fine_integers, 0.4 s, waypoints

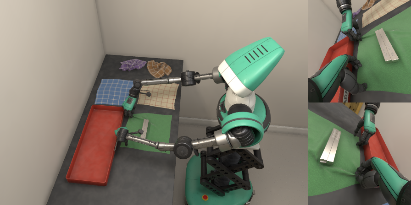R 648 -99 865, 0 0 -100, 42 91 0, 0, tips 17 46 122, 24 56 125, 3 51 123, -10 43 56, -22 42 51. L 647 101 865, 0 0 -100, -34 94 0, 53, tips 14 -12 124, 24 -81 125, 7 -81 125, -10 -40 66, -21 -39 60. Base. Camera 352 1015 2229, 9 -67 -74, -99 -12 0
64787,-9854,86480,6713,30661,32,0,1706,4587,12161,2400,5645,12535,296,5072,12317,-978,4319,5569,-2208,4234,5059,64708,10058,86471,5463,-30910,-2,5332,1441,-1238,12392,2370,-8090,12513,657,-8050,12486,-973,-4020,6593,-2137,-3919,5952,0,0,0

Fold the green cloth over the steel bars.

64755,-9825,86197,6838,30667,-12,49,1908,7011,10862,2022,4034,11837,500,4051,11708,-984,4197,5669,-2175,4238,5046,64724,10155,86124,5618,-30836,-61,4418,1551,-2037,12391,2370,-7740,12513,656,-7750,12481,-974,-4020,6395,-2086,-3931,5881,-20,13,-6
